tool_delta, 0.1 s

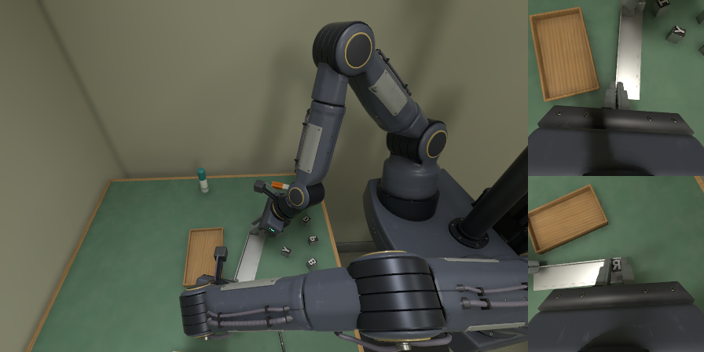R -25 670 461, -56 82 14, 25 0 97, 17. L -78 683 299, 13 82 56, 97 0 -23, 2. Camera 1506, 0 71 71, 100 0 0

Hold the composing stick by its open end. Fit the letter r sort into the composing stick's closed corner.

R500500500500500500515 L500500500500500500498
